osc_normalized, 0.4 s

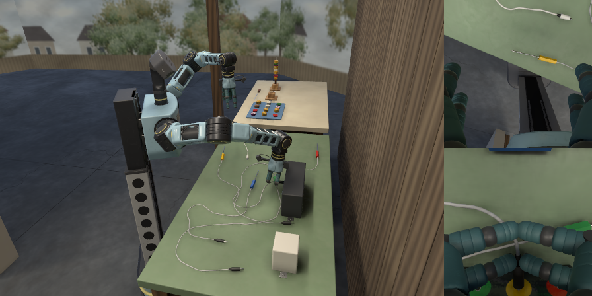R 503 -308 29, -12 5 -99, 43 90 -1, 0, tips 19 -5 109, 19 6 108, -19 9 109, -19 -9 109. L 392 120 276, 0 0 -100, 0 -100 0, 112, tips 19 66 131, 19 -66 131, -19 -66 131, -19 66 131. Base. Camera 130 -1472 853, 12 88 -47, 99 -16 -5

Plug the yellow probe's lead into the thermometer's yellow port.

[0.022, -0.014, 0.003, 0.000, 0.000, 0.000, 1.00, 0.000, -0.014, 0.010, 0.000, 0.024, 0.018, 0.000, 0.024, 0.019, 0.000, -0.024, 0.018, -0.003, 0.002, 0.001, 0.000, 0.000, 0.000, -1.00, 0.000, 0.000, 0.000, 0.000, 0.000, 0.000, 0.000, 0.000, 0.000, 0.000, 0.000, 0.000, 0.000, 0.000, 0.000]
